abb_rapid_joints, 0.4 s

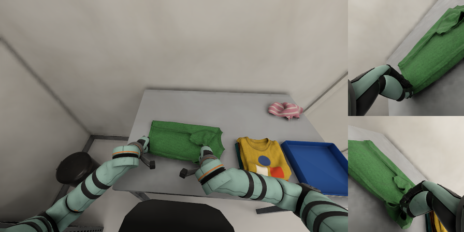R joints 33 31 -63 135 53 -144 138, 339 -89 68, 8 -1 -100, 98 -16 8, 0, tips 14 38 101, 18 45 104, 4 46 104. L joints 8 29 -33 131 29 -101 75, 379 154 38, 8 0 -100, -100 3 -8, 0, tips 12 -33 104, 17 -43 106, 3 -41 106. Torso joints 270. Base. Camera 124 7 593, 64 6 -77, 8 -100 -1
T_ROB_R: MoveAbsJ [32.9,31.4,-63.2,134.8,52.7,-143.8,138.3], vmax, fine, tool0;
T_ROB_R: g_MoveTo 0.0;
T_ROB_R: Set_thumb [13.7,38.2,101.4];
T_ROB_R: Set_index [17.8,44.6,103.9];
T_ROB_R: Set_middle [3.6,46.0,103.8];
T_ROB_L: MoveAbsJ [8.2,28.9,-33.3,131.1,28.7,-101.5,74.9], vmax, fine, tool0;
T_ROB_L: g_MoveTo 0.0;
T_ROB_L: Set_thumb [12.1,-32.7,104.3];
T_ROB_L: Set_index [17.1,-43.0,105.7];
T_ROB_L: Set_middle [3.3,-41.2,106.0];
Set_torso [269.7];
Set_base [0.0,0.0,0.0];

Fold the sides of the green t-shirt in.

T_ROB_R: MoveAbsJ [33.2,31.7,-62.7,135.0,53.5,-143.6,137.7], vmax, fine, tool0;
T_ROB_R: Set_thumb [14.7,45.0,98.6];
T_ROB_R: Set_index [17.3,38.8,101.6];
T_ROB_R: Set_middle [4.2,43.7,102.7];
T_ROB_L: MoveAbsJ [8.4,28.6,-33.0,131.2,29.3,-102.2,74.8], vmax, fine, tool0;
T_ROB_L: Set_thumb [14.6,-48.8,98.0];
T_ROB_L: Set_index [16.3,-29.9,100.3];
T_ROB_L: Set_middle [4.0,-34.2,102.0];
